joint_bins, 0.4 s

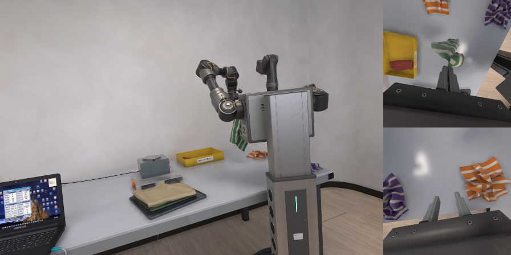R joints 100 25 -117 96 -53 13 46, 541 -145 152, -3 25 -97, 89 44 9, 36. L joints 142 18 -118 105 -69 45 -78, 472 155 446, 0 0 -100, -94 -33 0, 2. Torso joints 762. Base. Camera -1228 448 545, 99 2 -12, 1 -99 -11

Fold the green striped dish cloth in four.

119 154 146 150 148 128 147 83 125 124 133 125 125 128 179 0 128 128 128 128
